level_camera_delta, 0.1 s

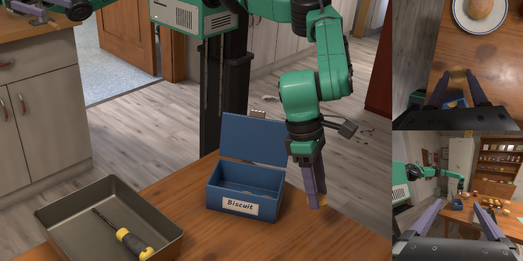R -349 294 1049, 86 10 -50, -50 0 -87, 80. L 243 557 655, 26 95 -16, -51 0 -86, 41. Camera 663, 0 53 85, 100 0 0

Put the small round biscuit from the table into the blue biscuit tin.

R500500500500500500500 L474486528502481503498
